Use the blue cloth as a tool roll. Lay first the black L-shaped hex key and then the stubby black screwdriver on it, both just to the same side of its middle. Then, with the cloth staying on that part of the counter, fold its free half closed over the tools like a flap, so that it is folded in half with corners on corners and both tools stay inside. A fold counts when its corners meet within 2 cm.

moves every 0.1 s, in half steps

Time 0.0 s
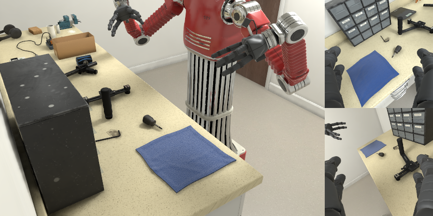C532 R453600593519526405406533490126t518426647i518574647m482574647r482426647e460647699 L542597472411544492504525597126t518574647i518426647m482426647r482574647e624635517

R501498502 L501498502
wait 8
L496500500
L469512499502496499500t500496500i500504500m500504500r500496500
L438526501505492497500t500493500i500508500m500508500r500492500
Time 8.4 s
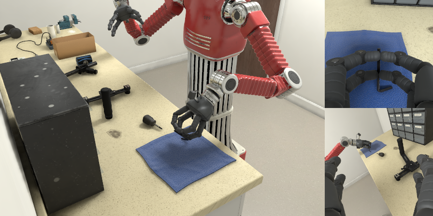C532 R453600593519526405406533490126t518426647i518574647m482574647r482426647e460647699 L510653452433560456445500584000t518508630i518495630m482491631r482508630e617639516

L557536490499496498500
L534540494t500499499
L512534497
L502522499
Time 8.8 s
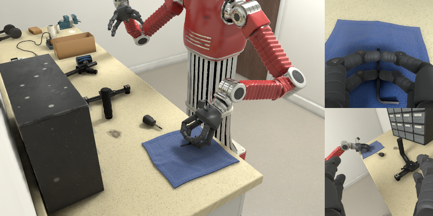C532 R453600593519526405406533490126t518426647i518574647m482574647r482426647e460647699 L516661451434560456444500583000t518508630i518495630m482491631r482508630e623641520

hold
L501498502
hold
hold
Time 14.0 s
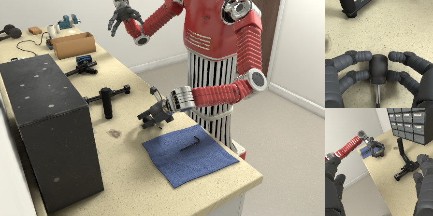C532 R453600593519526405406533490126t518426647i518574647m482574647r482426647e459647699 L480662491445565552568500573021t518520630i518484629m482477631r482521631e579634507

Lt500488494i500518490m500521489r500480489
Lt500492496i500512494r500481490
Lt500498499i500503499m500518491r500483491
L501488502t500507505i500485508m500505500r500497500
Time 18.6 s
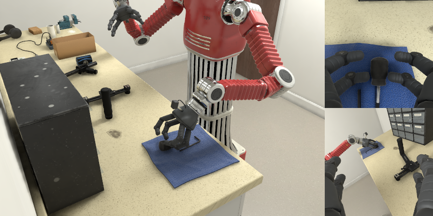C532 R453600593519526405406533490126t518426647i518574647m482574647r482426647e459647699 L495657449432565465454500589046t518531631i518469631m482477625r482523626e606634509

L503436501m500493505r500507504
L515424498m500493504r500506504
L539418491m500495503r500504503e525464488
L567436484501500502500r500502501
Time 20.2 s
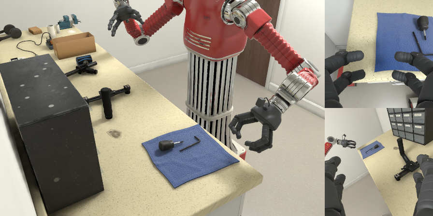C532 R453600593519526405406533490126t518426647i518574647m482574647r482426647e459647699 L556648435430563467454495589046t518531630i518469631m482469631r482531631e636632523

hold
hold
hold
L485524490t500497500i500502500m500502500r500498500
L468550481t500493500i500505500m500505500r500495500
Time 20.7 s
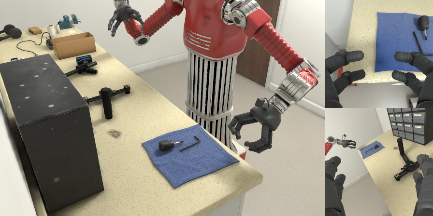C532 R453600593519526405406533490126t518426647i518574647m482574647r482426647e459647699 L556648434430563467454495589046t518531630i518469631m482469631r482531631e636632522

L465560479t500494500
L475552485500500500500t500496500i500505500m500505500r500495500
L487540494t500498500i500505500m500505500r500495500
L495532499i500505500m500505500r500495500
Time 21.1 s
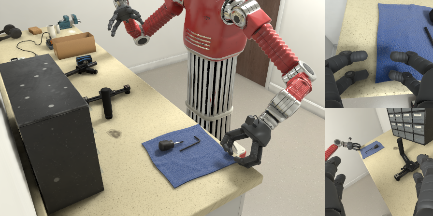C532 R453600593519526405406533490126t518426647i518574647m482574647r482426647e459647699 L549661431430564467454495589033t518524630i518475630m482476630r482524631e631634520

L498518501t500498500
L500504500t500497500
Lt500498499i500505498m500505498r500494498
Lt500494497i500512495m500512495r500488495
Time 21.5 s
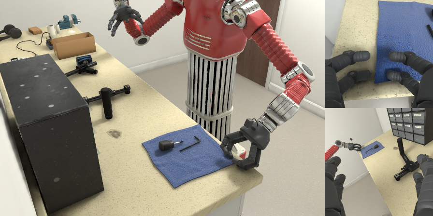C532 R453600593519526405406533490126t518426647i518574647m482574647r482426647e459647699 L549663430430563467454495589026t518521630i518480630m482480630r482521630e630635520

Lt500492496i500516493m500516493r500484493
Lt500501501i500496502m500496502r500504502
Lr500510506
Lt500505503m500487506r500514507
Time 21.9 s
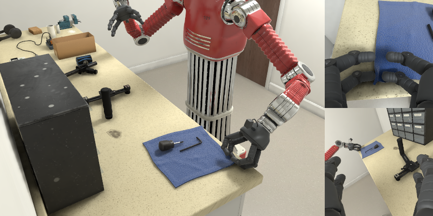C532 R453600593519526405406533490126t518426647i518574647m482574647r482426647e459647699 L549663430430563467454495589019t518519630i518484629m482484629r482515628e630635520

Lm500493503r500511505
Lm500495501r500509503
Lm500497501
Lm500497501
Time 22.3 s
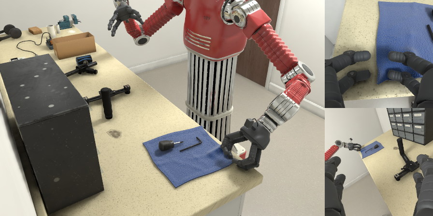C532 R453600593519526405406533490126t518426647i518574647m482574647r482426647e459647699 L549663430430563467454495589025t518521631i518479630m482479630r482523631e630635520

L501504502r500503502
Lt500498500i500501500m500500501r500501501
L499504503t500495500i500505500m500504500r500495500
L499504505m500505500r500494499
L498504508i500505500m500505500
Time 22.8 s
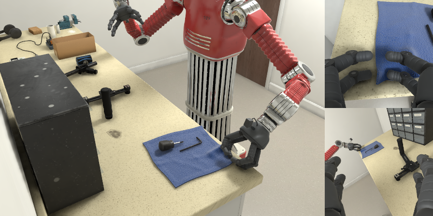C532 R453600593519526405406533490126t518426647i518574647m482574647r482426647e459647699 L548663431430563467454495589017t518517631i518483630m482482630r482521631e631635521

L499504505t500498500i500505500m500505500r500495500
L499504505t500498500i500505500m500505500r500495500
L499504505t500498500i500505500m500505500
L499504505t500497500i500505500m500505500r500496500
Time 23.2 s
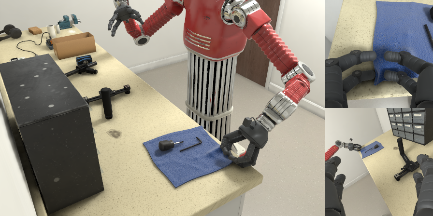C532 R453600593519526405406533490126t518426647i518574647m482574647r482426647e459647699 L548663432430563467454495589009t518514631i518489630m482487630r482516630e631635521

L500504507t500497500i500505500m500505500r500496501
L500504507t500496500i500505500m500505500r500496501e497510506
L499504505t500496500i500505500m500505500r500496501
L500504504t500496500i500505500m500505500r500496501
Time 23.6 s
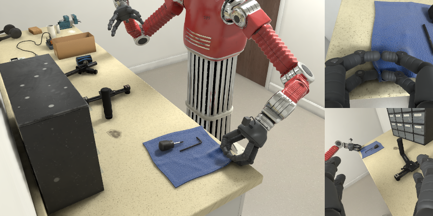C532 R453600593519526405406533490126t518426647i518574647m482574647r482426647e459647699 L547663433430563467454495589000t518510631i518495631m482491631r482512630e631636522

L499502503t500496500i500505500m500505500r500496501
L499494505t500495500i500505500m500501500r500495501
L497482506t500495499m500501499r500501500
L496468509t500494499r500501500
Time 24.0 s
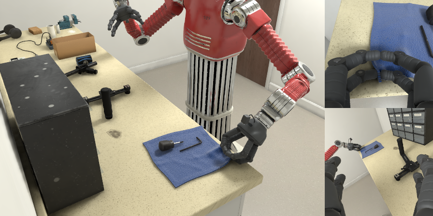C532 R453600593519526405406533490126t518426647i518574647m482574647r482426647e459647699 L547661434430564467454495589000t518507632i518496633m482492632r482511631e631636522

L496460509t500493498r500501499
L500470507t500493498
Lt500496496i500507495m500504498r500496498
Lt500492493i500514491m500510494r500490495
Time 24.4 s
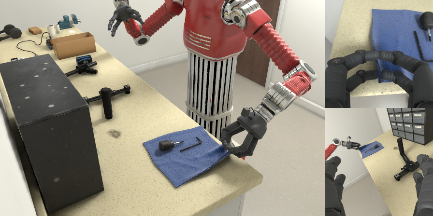C532 R453600593519526405406533490126t518426647i518574647m482574647r482426647e459647699 L547656435430564467454495589000t518506633i518495633m482493631r482510630e633634521

Lt500488490i500521485m500516490r500484490
Lt500485488i500524481m500520486r500480487
Lt500485488
hold
L499494503
L493474511
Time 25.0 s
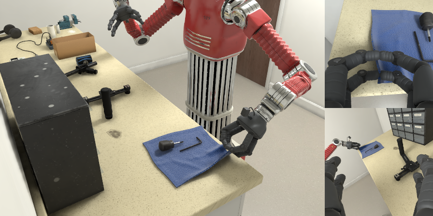C532 R453600593519526405406533490126t518426647i518574647m482574647r482426647e459647699 L546656435430563467454495589000t518506632i518495632m482494630r482509629e633634521

L488450523
L479436543497500499500
L470438559496500498500
L462454571
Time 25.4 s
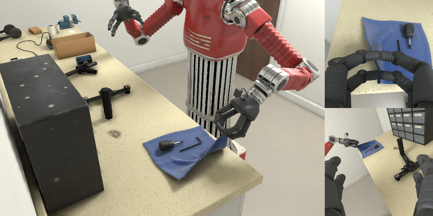C532 R453600593519526405406533490126t518426647i518574647m482574647r482426647e459647699 L542645443431563466454497589000t518506632i518495632m482494630r482509629e635632522

L458472578499500498500e504512511
L454494585497500499500
L458514582
L459534580
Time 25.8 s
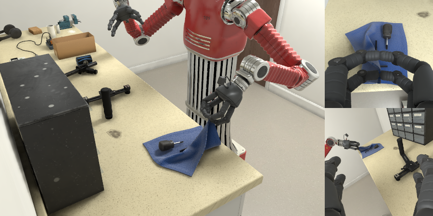C532 R453600593519526405406533490126t518426647i518574647m482574647r482426647e459647699 L531644463431564465453499588000t518505631i518496632m482494630r482509629e636635525

L463548572497502499500
L470554557i500523482
L479554540
L488550523
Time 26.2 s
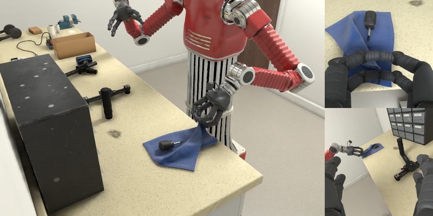C532 R453600593519526405406533490126t518426647i518574647m482574647r482426647e459647699 L526656473431563464454500589000t518505631i518496632m482494630r482509629e636641530

L496540509
L502526503
L503508501
hold
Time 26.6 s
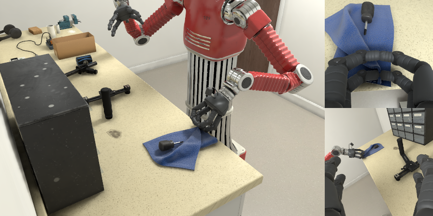C532 R453600593519526405406533490126t518426647i518574647m482574647r482426647e459647699 L525661474431563464454500589000t518505631i518496632m482494630r482509629e636643533

L500498500
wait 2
L502480499
L502468499
L506478494
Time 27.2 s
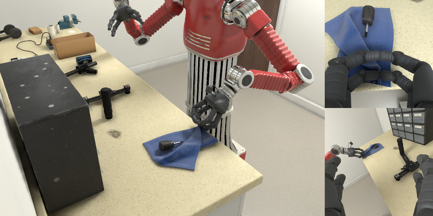C532 R453600593519526405406533490126t518426647i518574647m482574647r482426647e459647699 L526658474431564464454500589000t518505631i518496632m482494630r482509629e636642532

L509496492
L508514493
L503522498
L500516500
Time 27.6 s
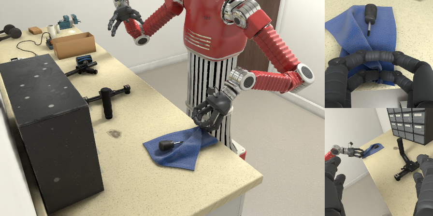C532 R453600593519526405406533490126t518426647i518574647m482574647r482426647e459647699 L527660472431564465454500589000t518505631i518496632m482494630r482509629e636642532

hold
hold
hold
L499498505t500489491i500519485m500515489r500485490
L496498509t500502498i500502494m500500497r500499497
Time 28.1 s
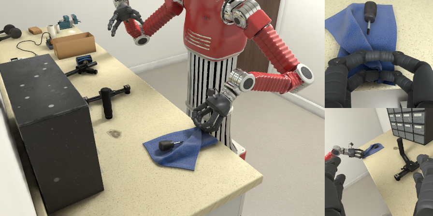C532 R453600593519526405406533490126t518426647i518574647m482574647r482426647e459647699 L526661473431563464454500589000t518505631i518496632m482494630r482509629e636643533

L497498511t500519501i500481499m500481501r500516501
L497498511t500524501i500473499m500475501r500522501
L495498512t500521501m500476502r500522502
L494496510t500510500m500488500r500511501
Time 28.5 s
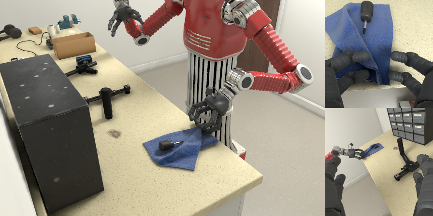C532 R453600593519526405406533490126t518426647i518574647m482574647r482426647e459647699 L525661475431563464454500589038t518528632i518474630m482473630r482527630e636643533

L494498510i500495500m500496500
L495494512
L496476509
L498454501t500500499
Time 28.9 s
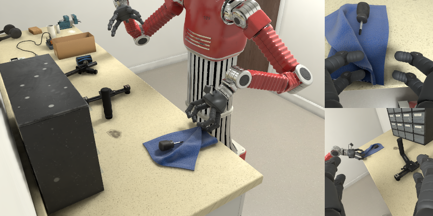C532 R453600593519526405406533490126t518426647i518574647m482574647r482426647e459647699 L524659477431563464454500589046t518531632i518469630m482469630r482531631e636643533

L497434479
L493426456500498500500e480466449
L492434438501492497500e470464445
L494452434502484496500
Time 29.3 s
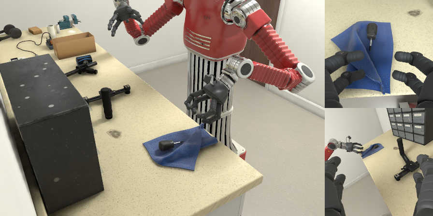C532 R453600593519526405406533490126t518426647i518574647m482574647r482426647e460647699 L523645469433564463452500588046t518531631i518469630m482469630r482531631e632637523

L496466438504474495500
L497478446506466494500
L496484449509462495500
L496486449509462495500
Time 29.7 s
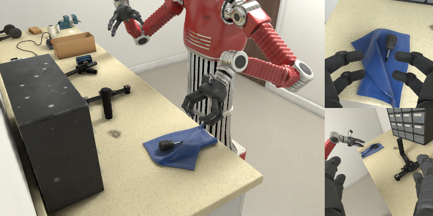C532 R453600593519526405406533491126t518426647i518574647m482574647r482426647e460646699 L522640456445569452433498574046t518531631i518469630m482469630r482531631e625630514

L494494450509464495500
L494500450509462495500
L493506453507462496500
L493510453508462498500e436510482
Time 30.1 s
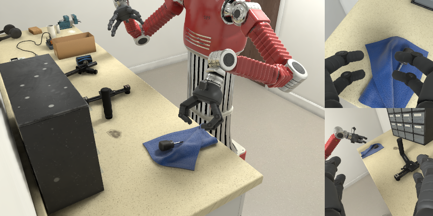C532 R453600593519526405406533491126t518426647i518574647m482574647r482426647e460646699 L521641445463574444415497553046t518531631i518469630m482469630r482531631e614627507

L492514454510464497500
L492516454511462498500
L493516456509464499500
L493518460507466500500
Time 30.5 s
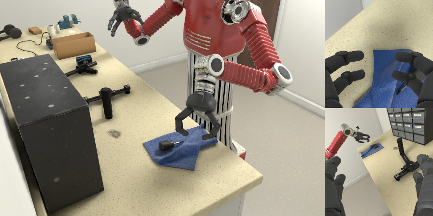C532 R453600593519526405406533491126t518426647i518574647m482574647r482426647e459647699 L520645435480579442404495527046t518531631i518469630m482469630r482531631e600629504

L498510476504478500500e466494494
L499502491
hold
hold
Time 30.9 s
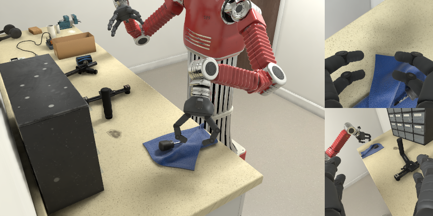C532 R453600593519526405406533490126t518426647i518574647m482574647r482426647e460646699 L520647431486580442402495518046t518531631i518469630m482469630r482531631e595628503

hold
hold
L498518485t500498500i500503500m500503500r500496500e506490494
L496540470500502500500t500494500i500505500m500507500r500493500e503490494
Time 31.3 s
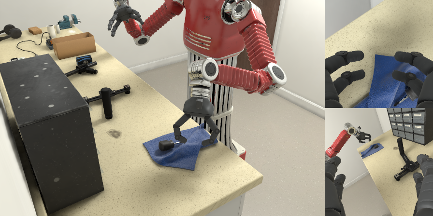C532 R453600593519526405406533490126t518426647i518574647m482574647r482426647e460647699 L519648430485580442402495518045t518531631i518470630m482470630r482531631e595627503

L496552461t500491500m500505500r500495500
L496550465498504501500t500495500i500505500m500505500r500495500
L498544476t500498500i500505500m500505500r500495500
L500538484t500499500i500505500
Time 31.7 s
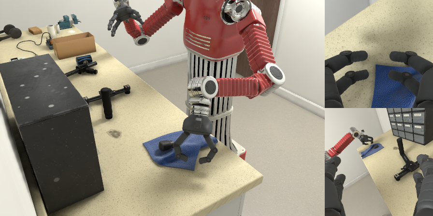C532 R453600593519526405406533490126t518426647i518574647m482574647r482426647e459647699 L518658423484580442402495520032t518524631i518475630m482475630r482525631e594628503

L499532491500500500500t500498500
L500524496t500502500i500501500m500501500
L502512499t500498498i500505498m500506498r500494498
Lt500499499i500500501m500500501r500500501
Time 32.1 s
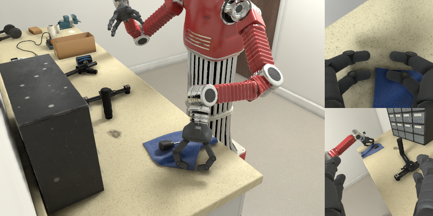C532 R453600593519526405406533490126t518426647i518574647m482574647r482426647e459647699 L518664422484580442402495520028t518523630i518479630m482480630r482520630e593629504

Li500502500m500502500r500498500
Lt500499501i500498501m500497502r500502502
L500502500i500501500m500500501r500500501
L498502501t500495500i500505500m500504501r500497501
L496504500t500494500i500505500r500496501
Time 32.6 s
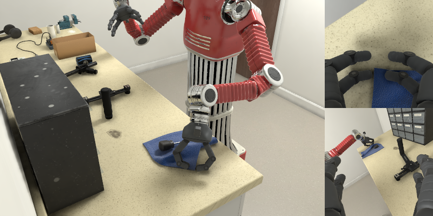C532 R453600593519526405406533490126t518426647i518574647m482574647r482426647e459647699 L518664422484580442402495520023t518520631i518481630m482482630r482518629e592630504

L494504501i500505500m500504501
L495504503t500496500i500505500m500504500r500496501
L495504503t500497500i500505500m500505500r500497501
L494504501t500497500i500505500m500505500r500496501
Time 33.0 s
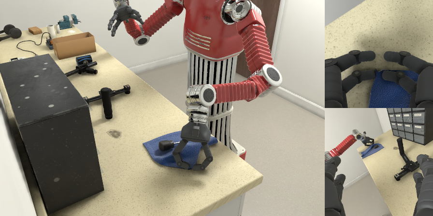C532 R453600593519526405406533490126t518426647i518574647m482574647r482426647e459647699 L517664422484580442402495520012t518515630i518487630m482486630r482514629e591630504

L494504501t500496500i500505500m500504500r500496501
L495504503t500496500i500505500m500504500
L495504503t500496500i500505500m500504500r500497501
L495504503t500496500i500505500m500504501r500497502
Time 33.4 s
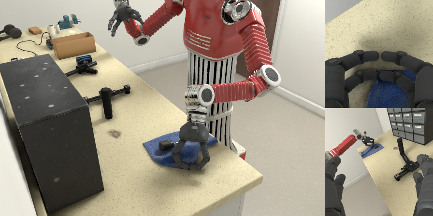C532 R453600593519526405406533490126t518426647i518574647m482574647r482426647e459647699 L515664422484580442402495520000t518510631i518493631m482490630r482509629e590630504

Lt500496500i500505500m500505500r500497501
L497502502t500496500i500505500m500501500r500496501
L491496505t500495499i500505499m500500499r500496500
L484486512t500494499r500501500e496486493
